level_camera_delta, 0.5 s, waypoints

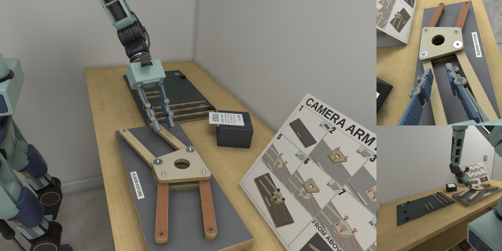R -53 418 671, 37 72 -59, -84 0 -54, 31. Base. Camera 541, 3 53 85, 100 -5 0

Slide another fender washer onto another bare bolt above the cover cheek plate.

R506502699500457500500 B500500500
